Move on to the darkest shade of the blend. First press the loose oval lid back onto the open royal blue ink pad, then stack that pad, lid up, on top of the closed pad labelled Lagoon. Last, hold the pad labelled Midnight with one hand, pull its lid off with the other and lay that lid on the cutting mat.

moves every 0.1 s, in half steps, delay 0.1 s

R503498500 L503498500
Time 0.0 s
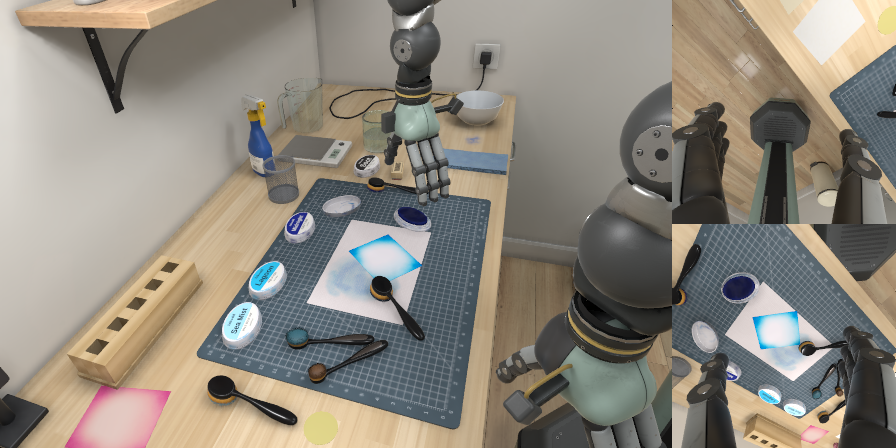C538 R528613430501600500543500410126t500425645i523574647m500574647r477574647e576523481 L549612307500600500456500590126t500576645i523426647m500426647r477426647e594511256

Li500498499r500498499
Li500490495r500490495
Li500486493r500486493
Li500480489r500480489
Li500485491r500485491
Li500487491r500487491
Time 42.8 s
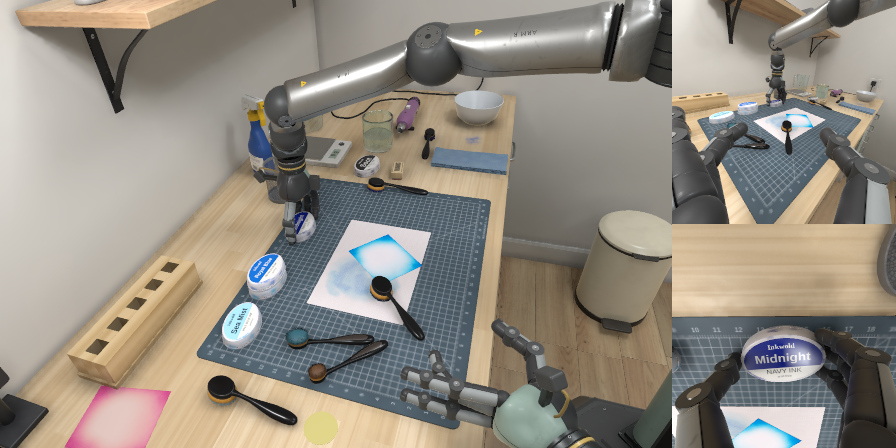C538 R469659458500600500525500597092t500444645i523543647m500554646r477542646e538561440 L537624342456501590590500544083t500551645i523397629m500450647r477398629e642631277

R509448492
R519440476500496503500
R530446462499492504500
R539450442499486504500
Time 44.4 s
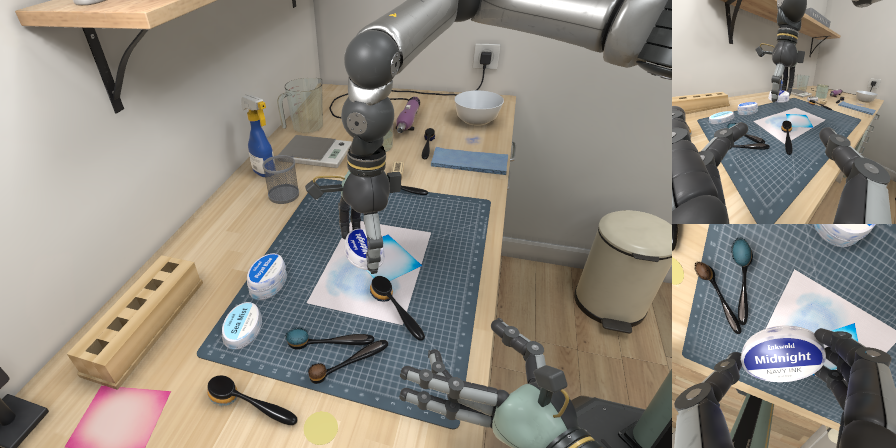C538 R508627396495600496473503596092t500444645i523543647m500553646r477542646e550539459 L537624342456500590590500544083t500551645i523397629m500450647r477398629e642631277

R559468406504478496500e464450435
R556472409504480496500e464450423
R554474413504484496500e467458423
R549480421504488496500e471472428
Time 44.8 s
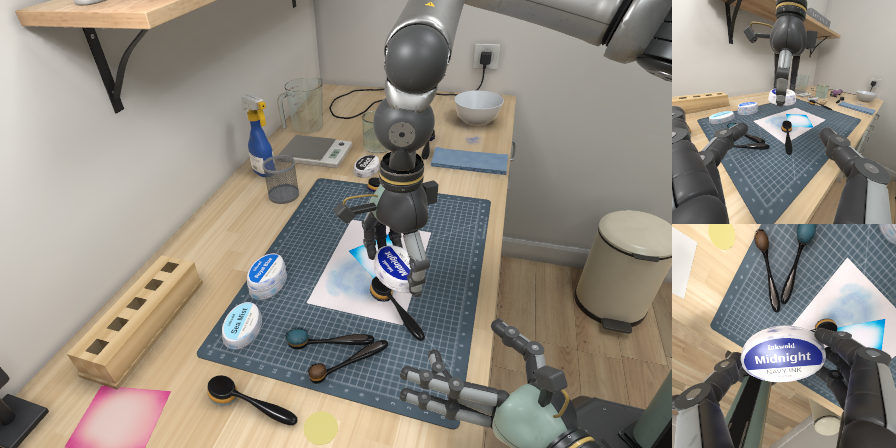C538 R520621376498600499460500592092t500444645i523543647m500553646r477542646e543529444 L537624342456500590590500544083t500551645i523397629m500450647r477398629e642631277

R542488431503492497500e478472432
R526494458e489480457
R510496487500498500500
R503496500
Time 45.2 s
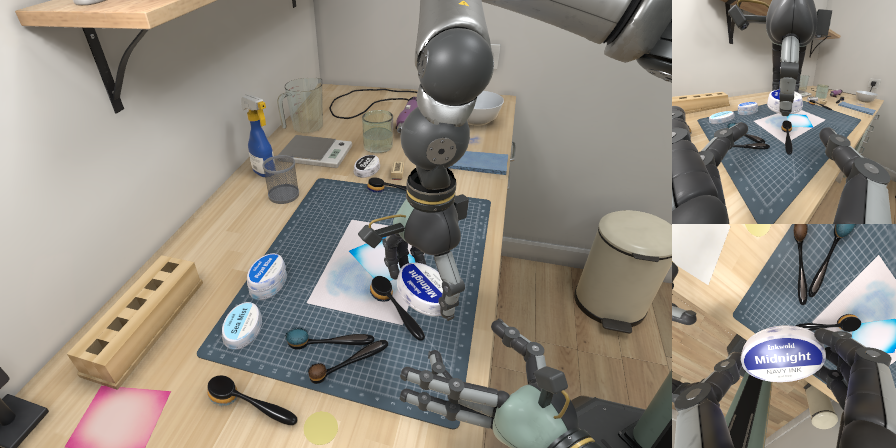C538 R525620367499600501457499590092t500444645i523543647m500553646r477542646e540525435 L537624341456500590590500544083t500551645i523397629m500450647r477398629e642631278

hold
hold
hold
R501498499
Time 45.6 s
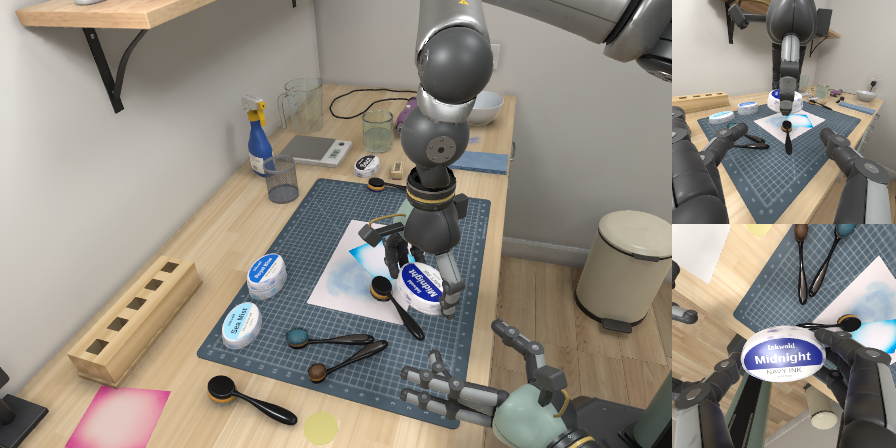C538 R525619367500600500456499590092t500444645i523543647m500553646r477542646e540525435 L537624342456500590590500544083t500551645i523397629m500450647r477398629e642631277

R499500499
hold
R501498499
hold
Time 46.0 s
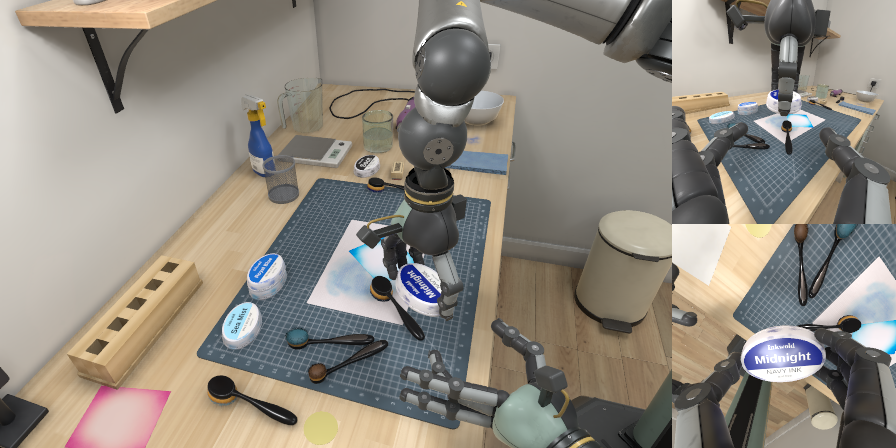C538 R524620367500600500456500590092t500444645i523543647m500553646r477542646e540525435 L537624342456501590590500544083t500551645i523397629m500450647r477398629e642631277

hold
L490496524501500501500
L477496548
L473496555499498501500
L476498549499498501500
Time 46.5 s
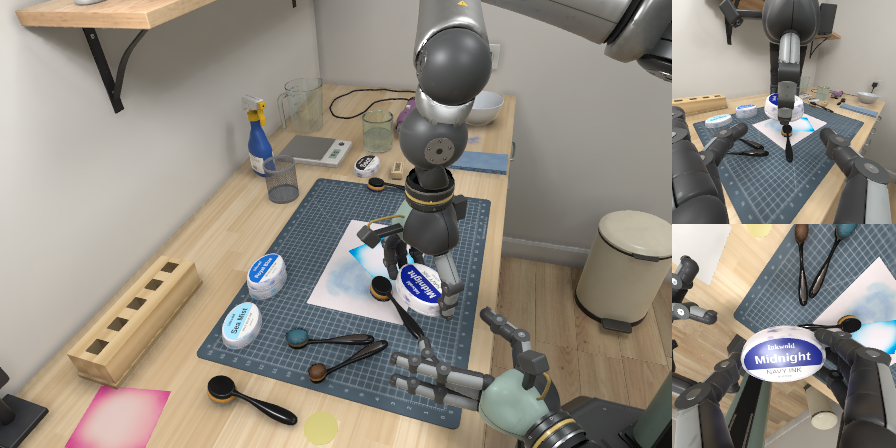C538 R524620366500600500456499590092t500444645i523543647m500553646r477542646e540525435 L533624348456500590590501544083t500551645i523397629m500450647r477398629e639631280

L481498544
L483496539
L483496537
L484498535
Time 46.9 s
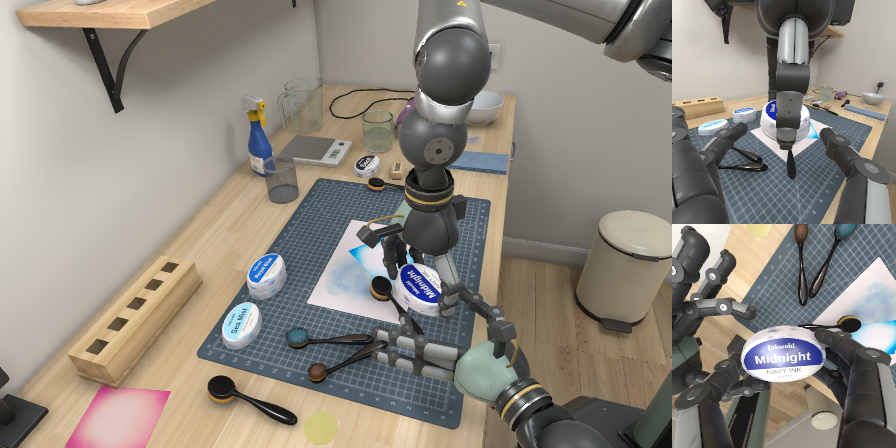C538 R524620367500600500456499590092t500444645i523543647m500553646r477542646e540525434 L528624358456500590590501544083t500551645i523397629m500450647r477398629e635630286

L491500523
hold
hold
hold
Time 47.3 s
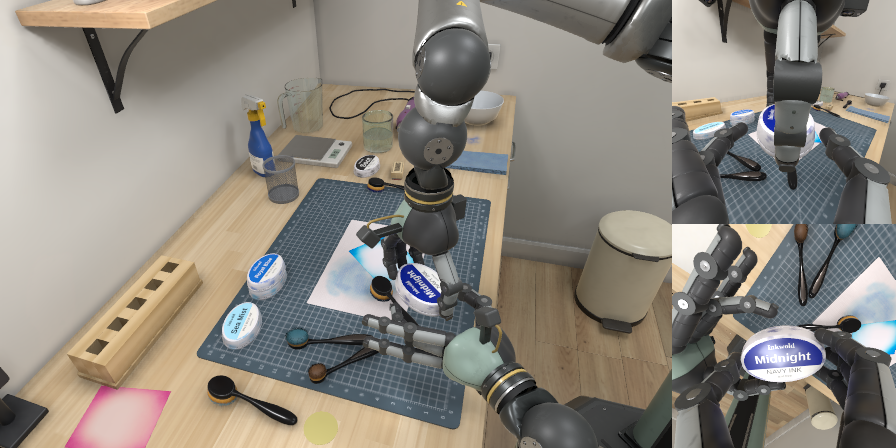C538 R524620367500600500456500590092t500444645i523543647m500553646r477542646e540525434 L526624362456500590590501544083t500551645i523397629m500450647r477398629e632629289

Lt500498500m500502500
Lt500495500m500505500
Lt500492500m500508500
Lt500489500m500511500
Lm500512500
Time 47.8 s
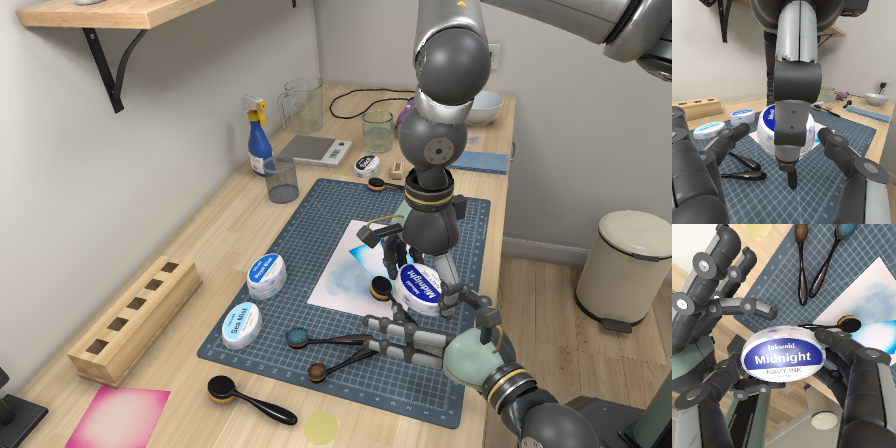C538 R524620367500600500456500590092t500444645i523543647m500553646r477542646e540525434 L526624362456500590590501544076t500548645i523397629m500454647r477398629e632629289

Lt500493500m500505500
Lt500505500m500501500
Lt500499500i500502502m500509499r500502502
Lt500492499i500506505m500519496r500506505
Lt500486498m500526494
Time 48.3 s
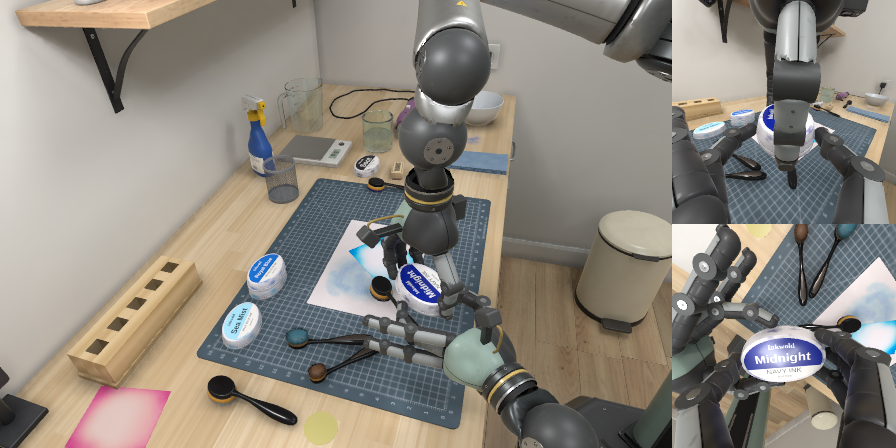C538 R524620367500600500456500590092t500444645i523543647m500553646r477542646e540525434 L526624362456500590590501544065t500545645i523397629m500462647r477398629e632629289

Lt500486498i500506505m500523494r500506505
Lt500482497i500506505m500526494r500506505
Li500506505r500506505
Li500507505r500507505
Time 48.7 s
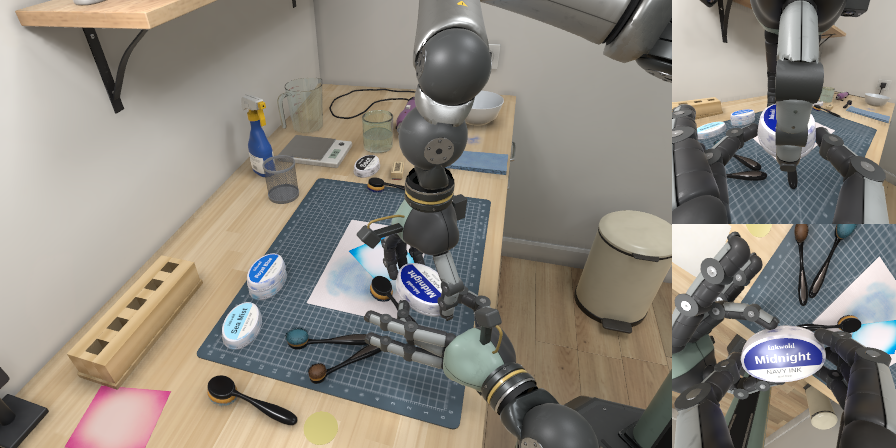C538 R524620367500600500456500590092t500444645i523542647m500553646r477542646e540525435 L526624362456500590590501544060t500543645i523405635m500464646r477405636e632629289

Li500507504
hold
R503492500 Li500505503m500527493r500502501
R503486500 Li500507504r500502501
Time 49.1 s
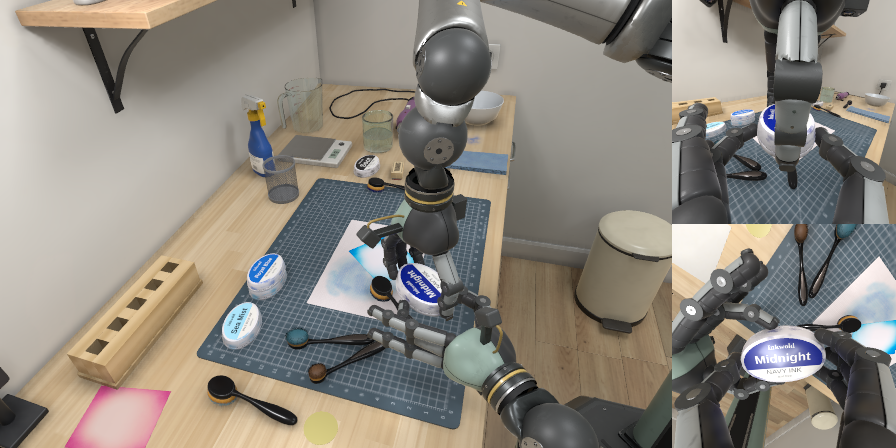C538 R524620367500600500456500590092t500444645i523542647m500553646r477542646e540525435 L526624362456500590590501544060t500543645i523413640m500464646r477411640e632629289

R504484499 Li500507504r500503501
R504486499 Li500504502r500503502
R503492500 Li500503501r500504502
Lr500505502
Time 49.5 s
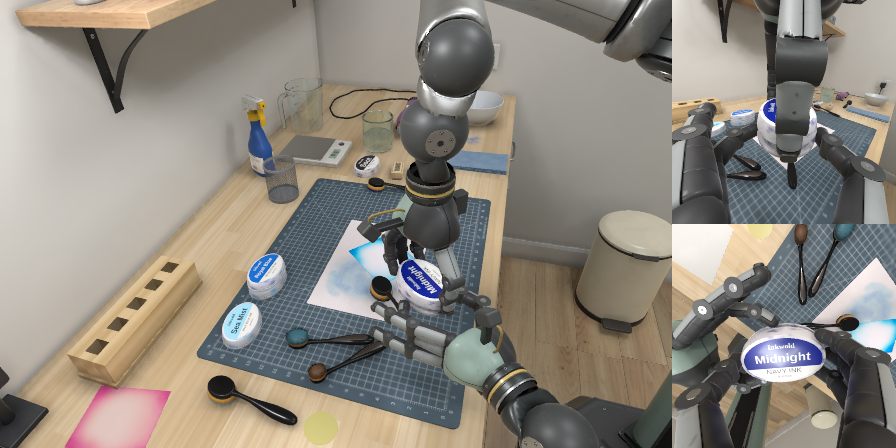C538 R525617367500600500456500590092t500444645i523543647m500553646r477542646e540524435 L526624362456500590590501544060t500543645i523419644m500464646r477414642e632629289

Li500502501r500502501
Li500502501r500503501
Lr500504502
Lr500503501
Lr500503501
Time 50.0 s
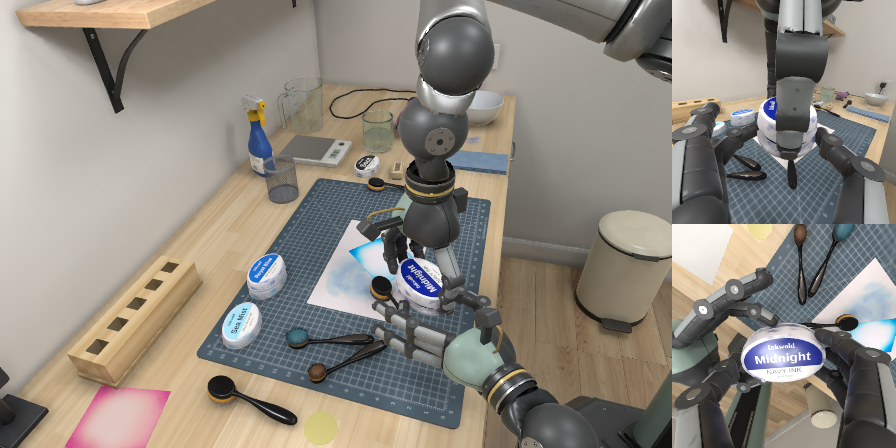C538 R524617367500600500456500590092t500444645i523543647m500553646r477542646e540524435 L526624362456500590590501544060t500543645i523422645m500464646r477420644e632629289

hold
hold
R504474501e507480501
R504452507e517460506
R504448521e521468521
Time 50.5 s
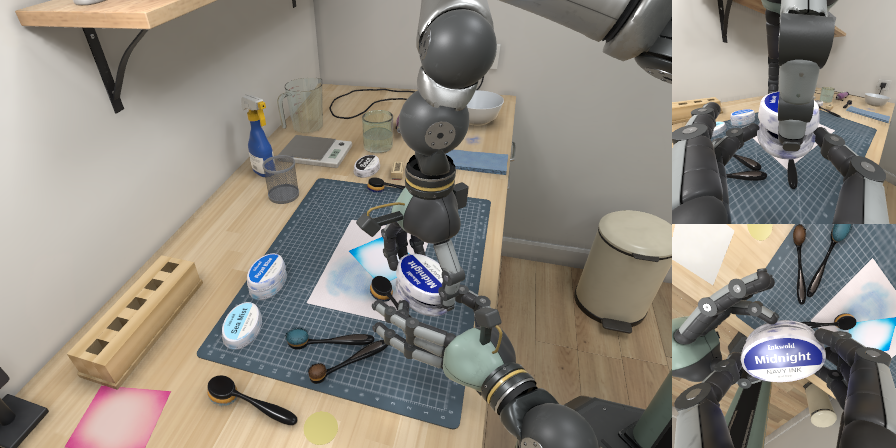C538 R524612367499600500456500590092t500444645i523543647m500553646r477542646e542519436 L526624362456500590590501544060t500543645i523422645m500464646r477423645e632629289

R504460541e522488540
R505480562497504500500e528510565
R509498578494508500500e536530585
R519520585490516501500e546556601
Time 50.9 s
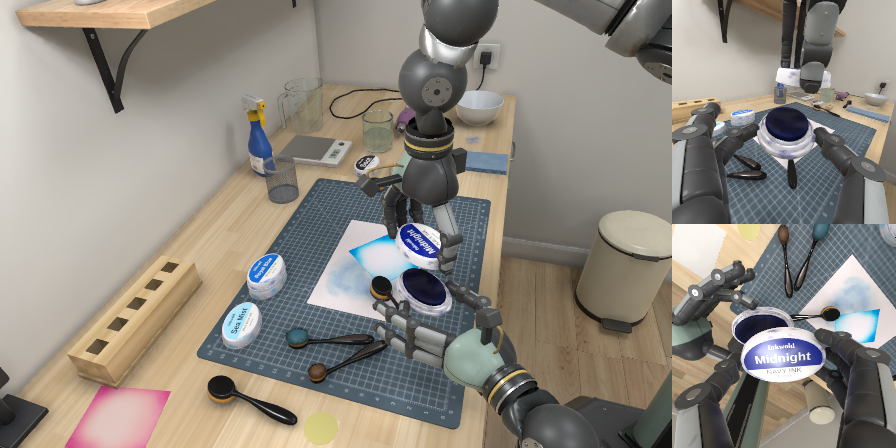C538 R525607380499600498459502591092t500444645i523543647m500553646r477542646e549521450 L526624362456500590590501544060t500543645i523422645m500464646r477423645e632629289

R528542585486524503500e558580614
R539562577483534503500e568602609
R548574568482542501500
R552582561489546497500
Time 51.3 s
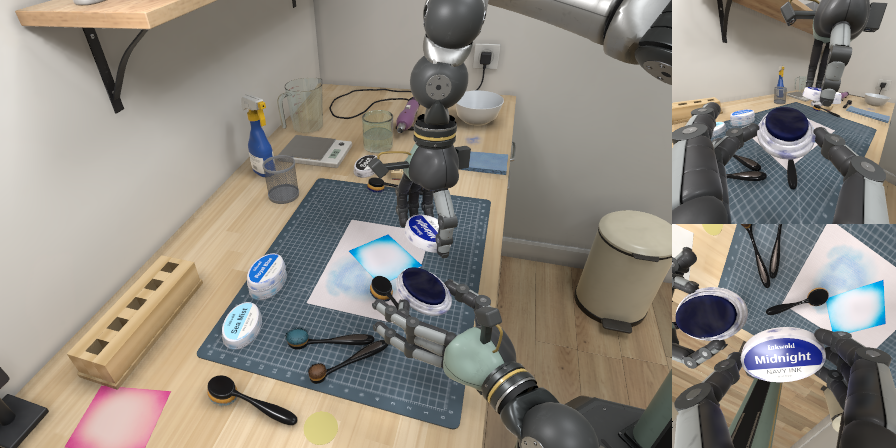C538 R533620397496599486482513597092t500444645i523543647m500553646r477542646e565542473 L526624362456500590590501544060t500543645i523422645m500464646r477423645e632629289

R552582558497548494500
R550584557507548493500
R548580554514544492500
R541576547516536490500
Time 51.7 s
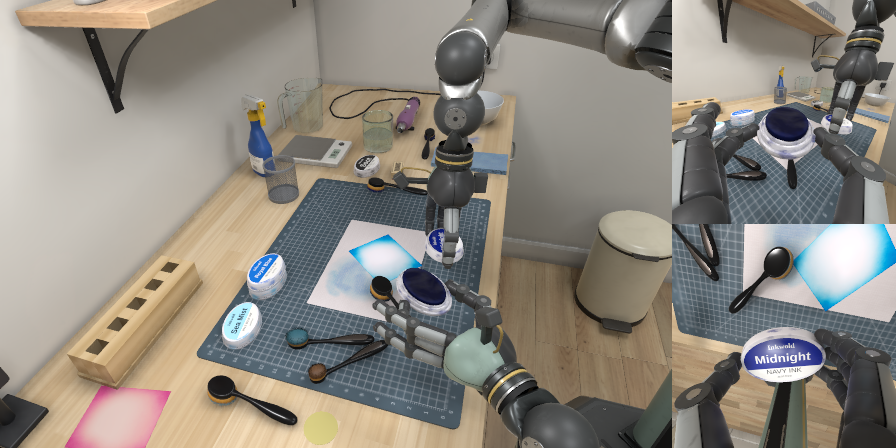C538 R543639409496599490516511598092t500444645i523543647m500553646r477542646e576554481 L526624362456500590590501544060t500543645i523422645m500464646r477423645e632629289

R531570537516530490500
R521562524513520493500
R514556514509512497500
R508552506e479500484
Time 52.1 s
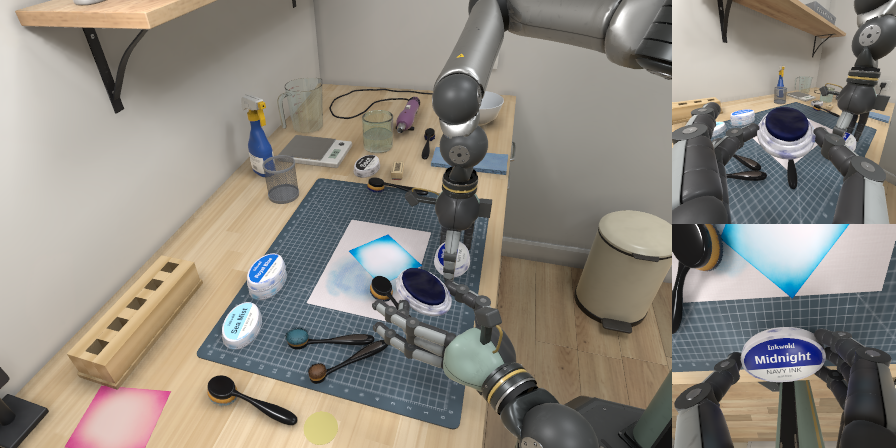C538 R548652416501600499532501595092t500444645i523543647m500553646r477542646e573553480 L526624362456500590590501544060t500543645i523422645m500464646r477423645e632629289

R504544501t500531498i500485498m500477499r500486498e482504487
R501524499t500511501i500495500m500492501r500495500e490506493 Le497502500
R501506499500500500500t500499500i500501500m500501500r500501500e499502496
Re500500497
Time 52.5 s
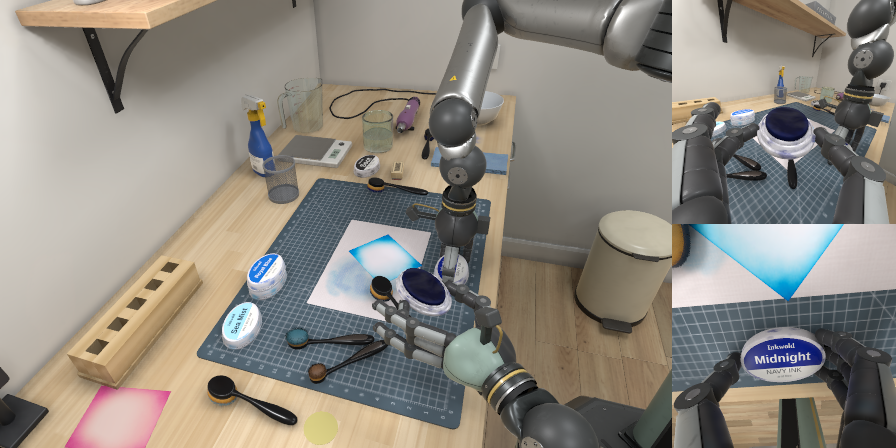C538 R548660416501600500533500594094t500442644i523543646m500554646r477542647e570554477 L526624362456500590590501544060t500543645i523422645m500464646r477423645e632630289

Ri500501500m500501500r500501500
Rt500501500i500501500m500501500r500501500
Rt500498500i500504500m500503500r500503500
Rt500496500i500510500m500507500r500510500
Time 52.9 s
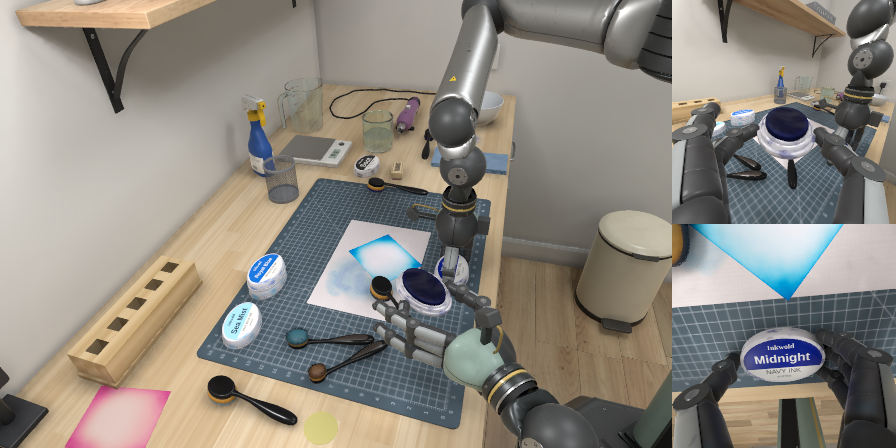C538 R548660416501600500533500594097t500441644i523544646m500556646r477544647e569554477 L526624362456500590590501544060t500543645i523422645m500464646r477423645e632629289

R503498500t500494500i500519500m500509500r500518499
Rt500493500i500524499m500510500r500519499
Ri500523498m500508500r500513500
Rt500498500i500508499m500504500r500505500
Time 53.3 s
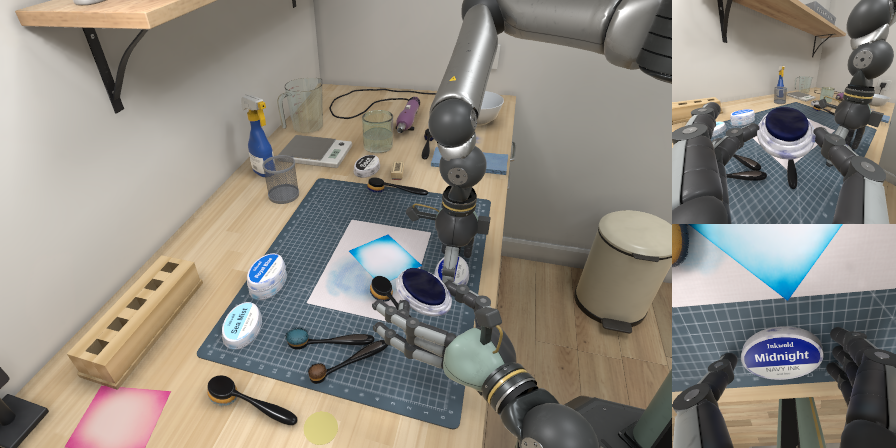C538 R548660416501600500533500594114t500434644i523564646m500566646r477561646e570554477 L526624362456500590590501544060t500543645i523422645m500464646r477423645e632629289

Rt500501500i500498500
Ri500494501m500498500
Rt500500501m500497500
Ri500498501m500497500
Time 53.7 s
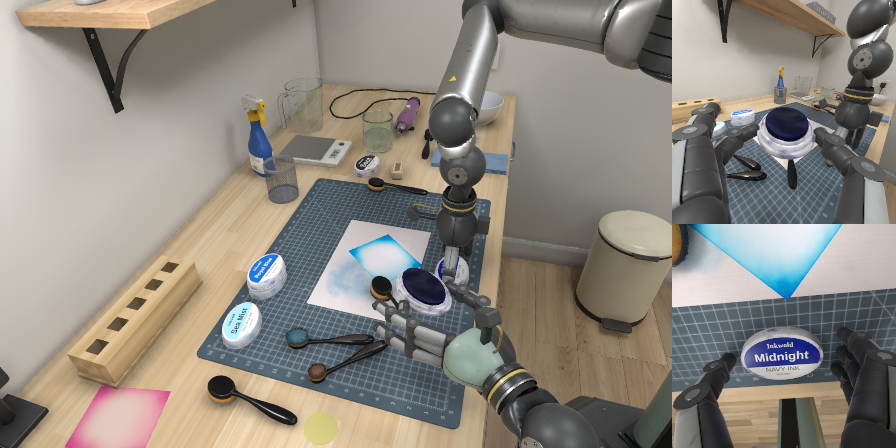C538 R548660416501600500533500594115t500435644i523566646m500567647r477564646e570554477 L526624362456500590590501544060t500543645i523422645m500464646r477423645e632629289

Rm500497500
Ri500499500
hold
R501494499t500498500i500502500m500502500r500502500
R501472499t500497500i500503500m500504500r500504500
R501446499499498501500i500503500
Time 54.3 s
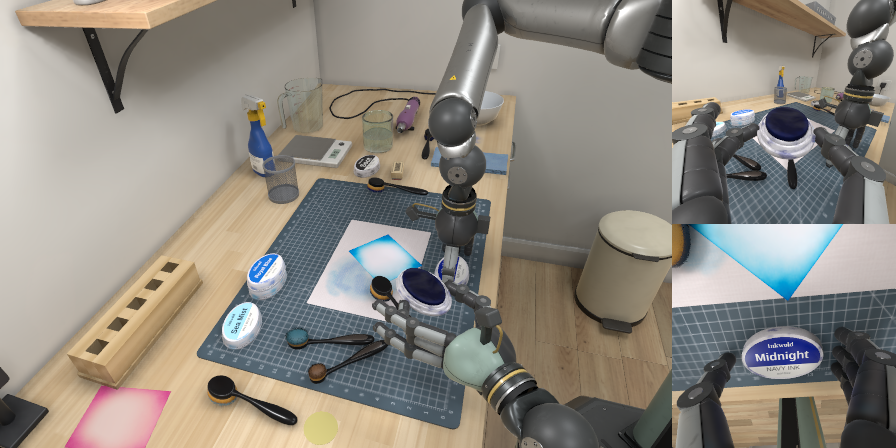C538 R548657416501600500533500594116t500432645i523566647m500566647r477566646e571554478 L526624362456500590590501544060t500543645i523422645m500464646r477423645e632629289

R497432491496494504500
R490426484491488506500
R479422473487478507500
R469418460484468510500
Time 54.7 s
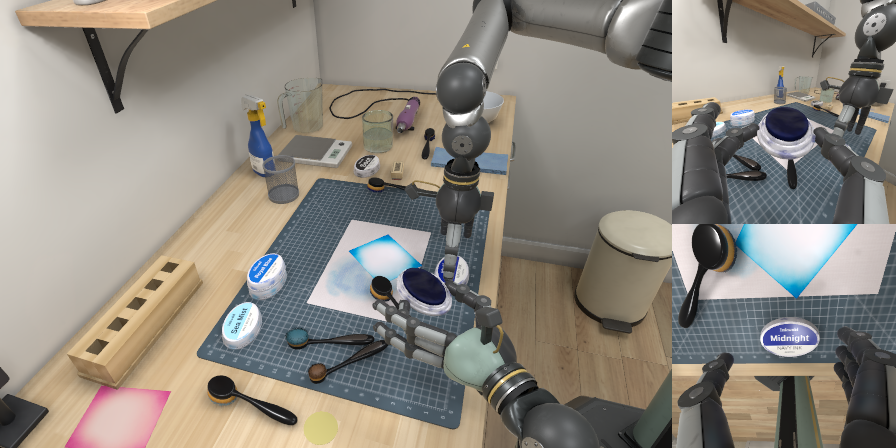C538 R545642413497600493524507597120t500431645i523567646m500568646r477568646e577554481 L526624362456500590590501544060t500543645i523422645m500464646r477423645e632629289

R462414450484460510500
R458412446489456508500
R458418446496458507500
R462424447503462506500
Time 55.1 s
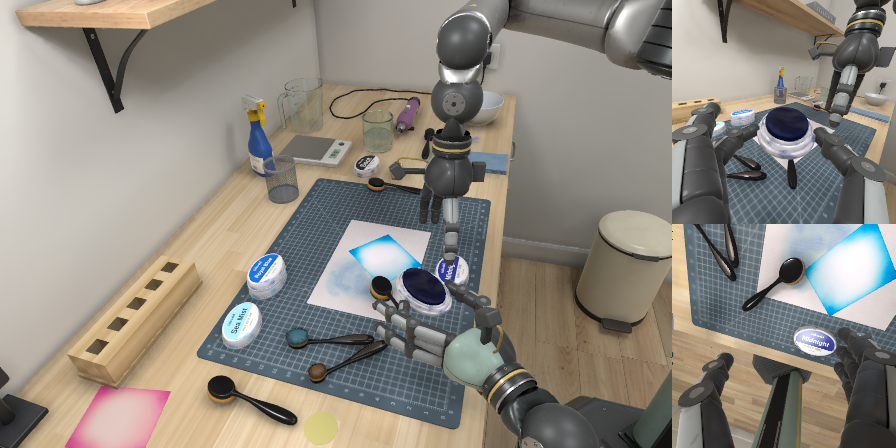C538 R537626403495599484497516599120t500430645i523567646m500568646r477568646e574551480 L526624362456500590590501544060t500543645i523422645m500464646r477423645e632629289

R465426445508464503500e428430441
R462422439514462500500e421400417
R461420429518462499500e423376393
R471432413520470497500e436370375
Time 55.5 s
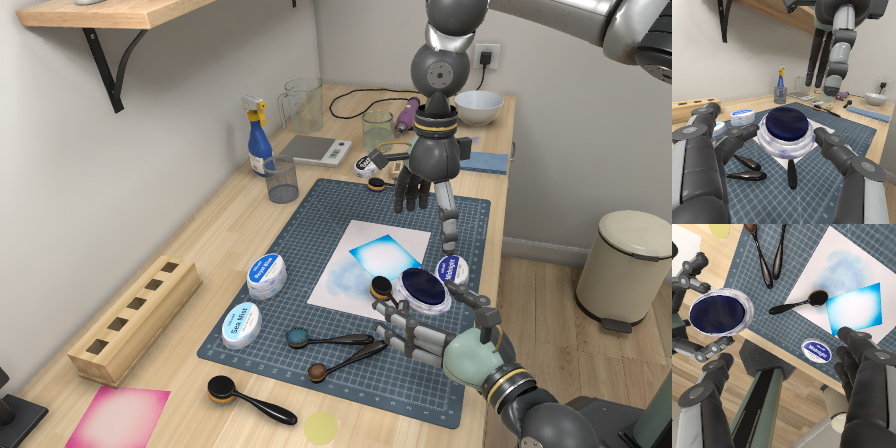C538 R529609390497599490469508595120t500430645i523567646m500568646r477568646e559537468 L526624362456500590590501544060t500543645i523422645m500464646r477423645e632629289

R482448405514480497500e459378372
R492458398510488499500e473402375
R499472414e480442402
R503488455500498500500
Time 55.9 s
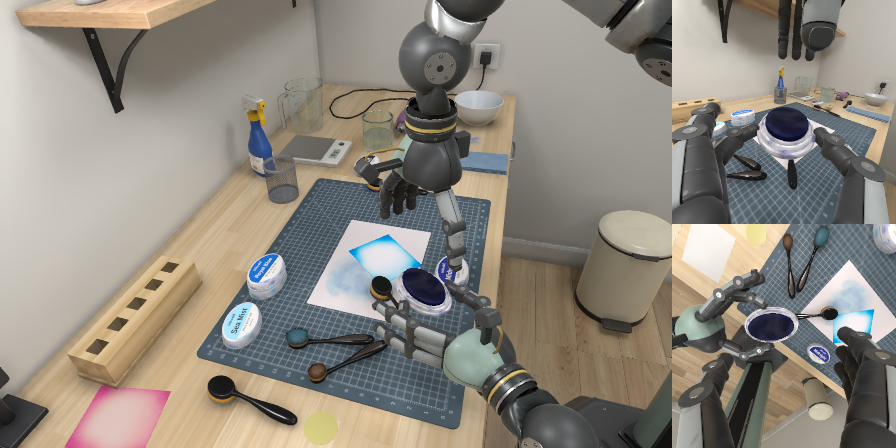C538 R525599370500600501456499590120t500430645i523567646m500568646r477568646e549511441 L526624362456500590590501544060t500543645i523422645m500464646r477423645e632629289

R503496489
hold
hold
R501528499t500501500i500499500m500499500r500498500
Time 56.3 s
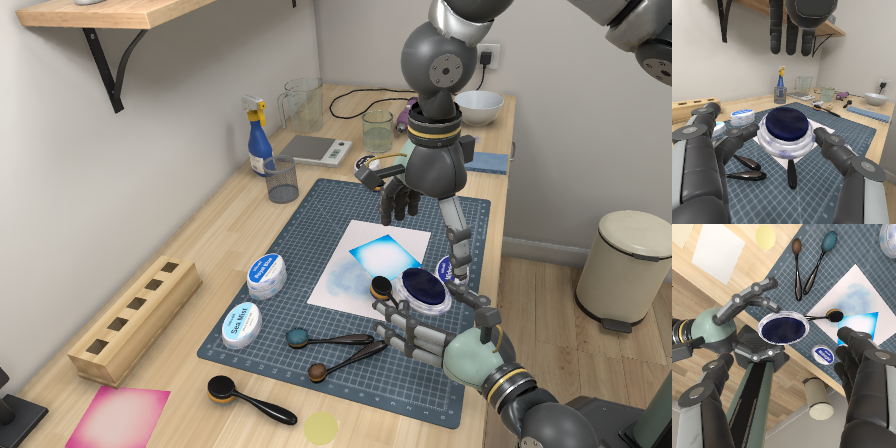C538 R525598367500600500456500590120t500430645i523567646m500568646r477568646e548509435 L526624362456500590590501544060t500543645i523422645m500464646r477423645e632629289

R503558497497500500500
R503568500t500501500
R501560501
R504554501499500501500
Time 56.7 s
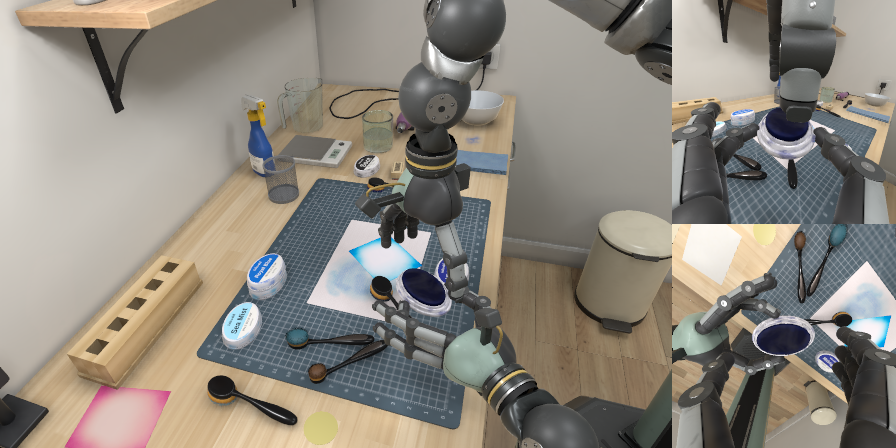C538 R524610367500600499456501590118t500432645i523566647m500567647r477566646e545514435 L526624362456500590590501544060t500543645i523422645m500464646r477423645e632629289

R504550499
R503544500
R503538500e486534497
R503520500
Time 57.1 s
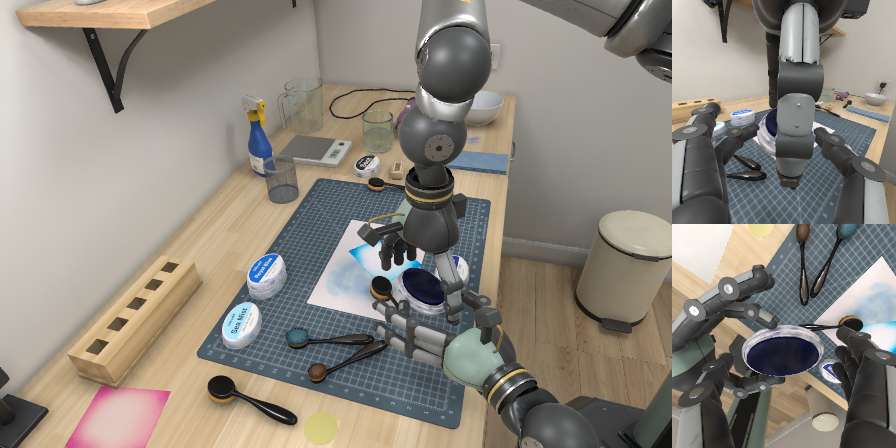C538 R525622367500600499456501590118t500432645i523566647m500567647r477566646e541521435 L526624362456500590590501544060t500543645i523422645m500464646r477423645e632629289

R503506500
hold
Rt500501500i500498500m500498500r500497500
Rt500505500i500495500m500495500r500494500
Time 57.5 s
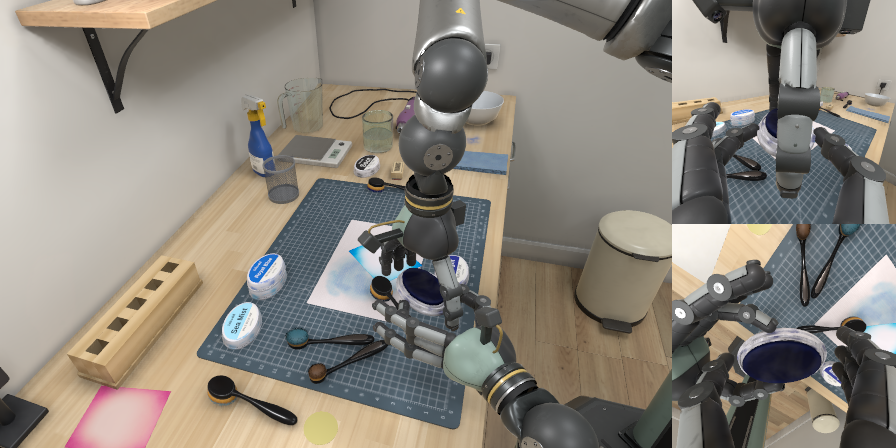C538 R525623367500600498456501590117t500432645i523566647m500566647r477565646e541523435 L526624362456500590590501544060t500543645i523422645m500464646r477423645e632629289

Rt500508500i500491500m500492500r500491500
Rt500510500i500490500m500490500r500490500
Rt500509500i500489500m500489500r500489500
Rt500507500i500489500m500488500r500489500
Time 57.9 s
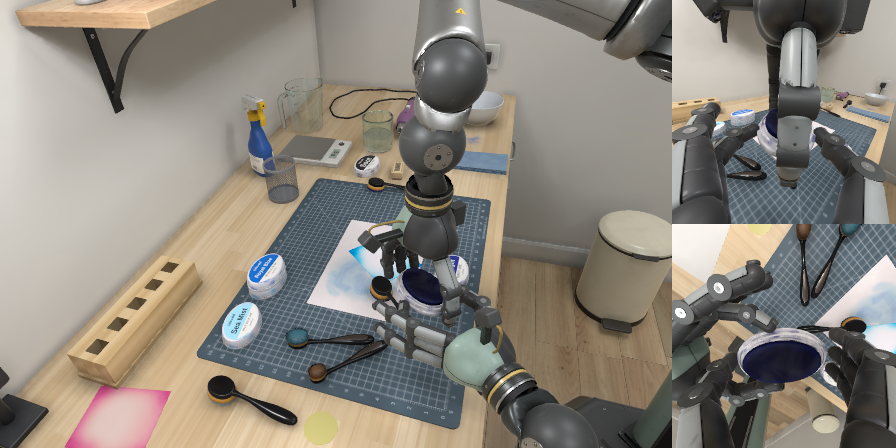C538 R525623367500600498456501590100t500440645i523557647m500557647r477556646e541523435 L526624362456500590590501544060t500543645i523422645m500464646r477423645e632629289

Rt500494500i500488500m500488500r500488500
Ri500489500m500501500r500494500
Ri500495500r500494500
Rt500500499i500499500m500499500r500499500
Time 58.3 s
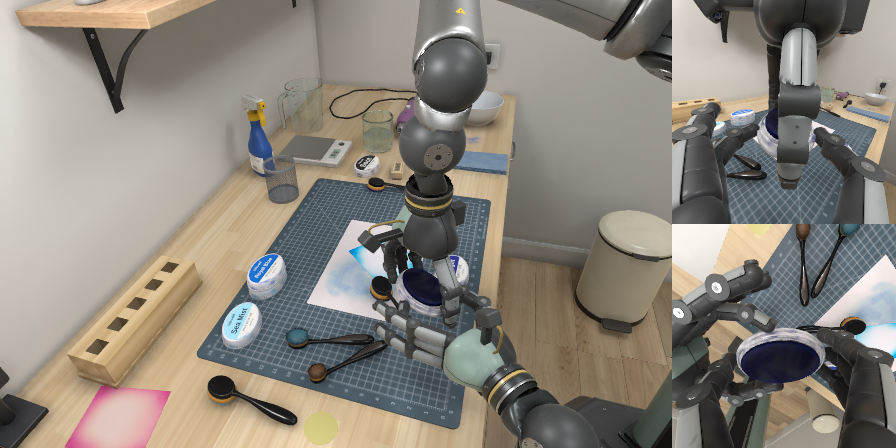C538 R525623367500600498456501590100t500435645i523545647m500553646r477545646e541523435 L526624362456500590590501544060t500543645i523422645m500464646r477423645e632629289

Rt500510500i500498500m500495500r500498500
Rt500514501i500496500m500493500r500497500
Rt500515501i500495500m500493501r500495500
Rt500512501i500494500m500492501
Rt500514501i500490500m500488501r500493500
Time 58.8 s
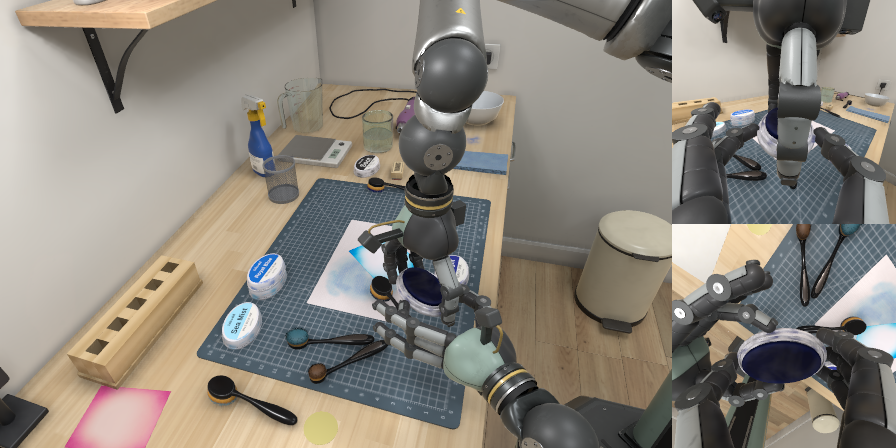C538 R525623367500600498456501590094t500441645i523544647m500553647r477542646e541523435 L526624362456500590590501544060t500543645i523422645m500464646r477423645e632629289

Rm500488500
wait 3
Lt500492500m500514498
Lt500501500m500501500
Lm500499500
hold
Lt500501500m500499500
hold
Lt500505501m500496500
Lt500505501m500496500
Lt500504501i500498499r500498499
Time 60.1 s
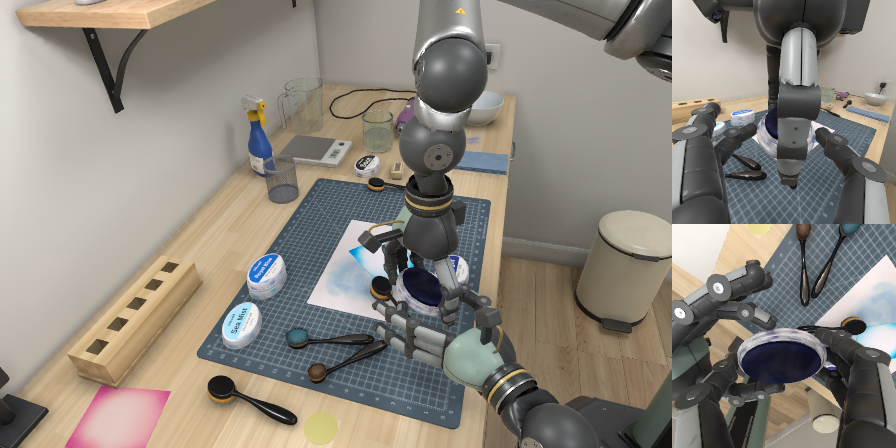C538 R525623367500600498456501590094t500440645i523543647m500552646r477540647e541523435 L526624362456500590590501544067t500546645i523422645m500461646r477423645e632629289

Ri500493500r500496500 Lt500505500i500487493m500495500r500488494
R497498508 L510498485t500506499i500484490m500492500r500483491
R487498530 L524498456i500483489r500486492
R478500546499502501500 L534498438i500487491r500487491
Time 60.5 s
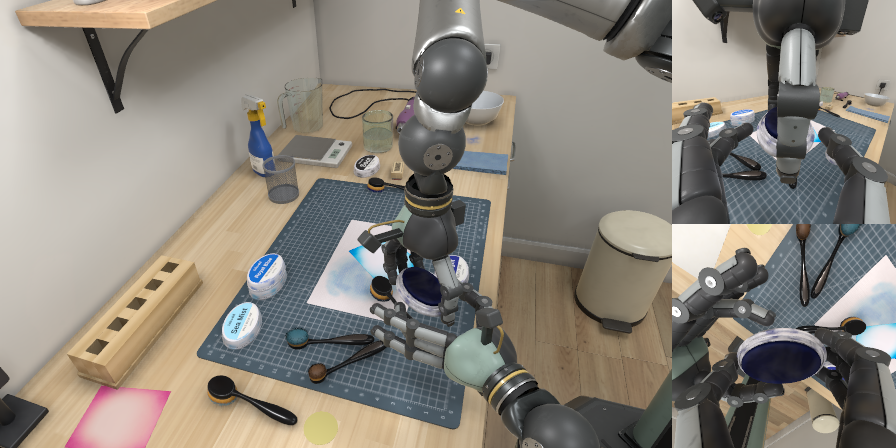C538 R524623368500600498456501590094t500440645i523543647m500552646r477540647e541523435 L527624361456500590590501544078t500551646i523413640m500455647r477413641e633629288

R471504556497506503500 L539500434r500490492
R463510568497510503500 L537500438t500500499i500494496
R457514576496514501500 L530500448501502499500t500498500r500496496
R451516582494518503500 L522500462t500497500r500498498
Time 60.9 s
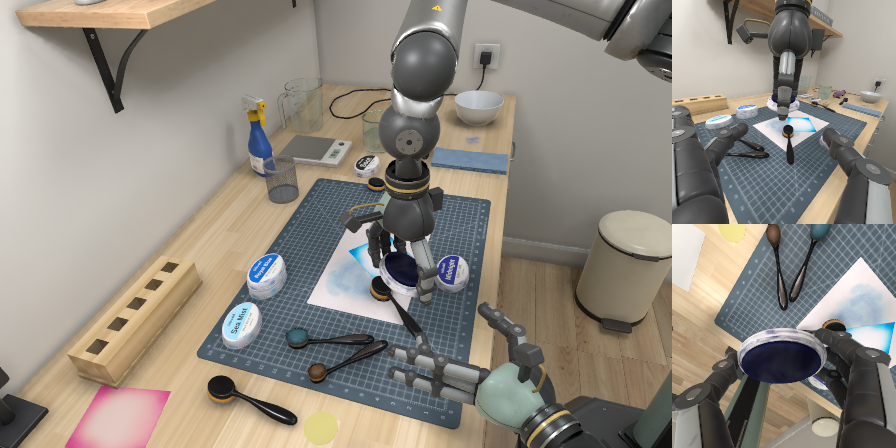C538 R516625382498600496461503592094t500440645i523543647m500552646r477540647e547529450 L535624346455500590590501545086t500555645i523399631m500451646r477399631e641631279

R450520586496520504500 L513498479
R447522591497522506500 L507498490t500498500i500498498
R446522590499522504500 L504498496
R447522589500522503500e520536531
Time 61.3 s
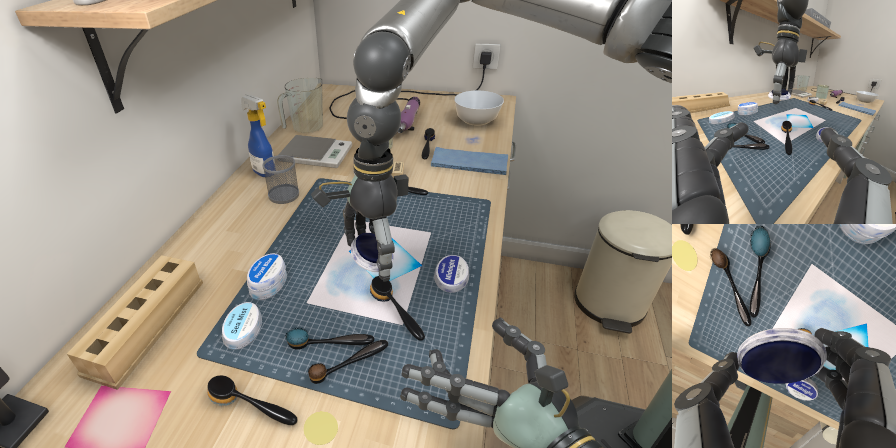C538 R505629401495600493475505597094t500440645i523543647m500552646r477540647e553536462 L537624342456500590590500544084t500552645i523399630m500451646r477398629e643631277

R446522590500522503500e514538523
R446524593503522503500e510526516
R444522591503522503500e500508500
R444520589503522500500e492504491
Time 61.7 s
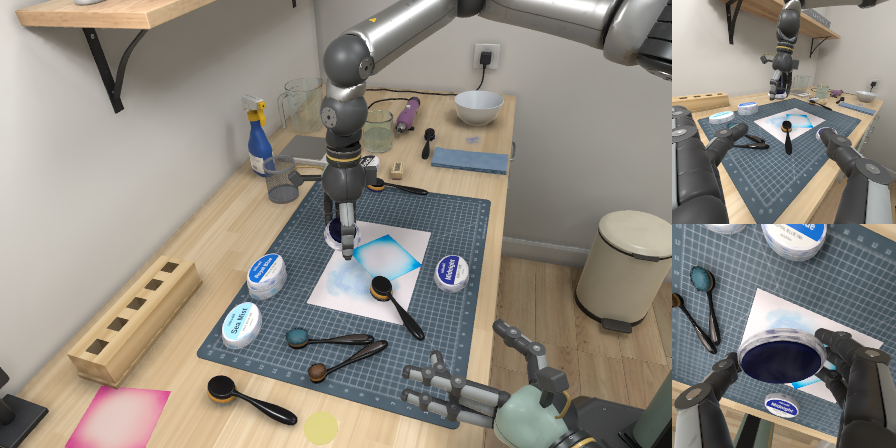C538 R492635422493600494491505599094t500440645i523543647m500552646r477540647e556542465 L537624342456500590590500544083t500552645i523399631m500451646r477398629e643631277

R443518587504520499500e483516486
R446522590506520497500e472514471
R448524590504522496500
R450524583504520496500
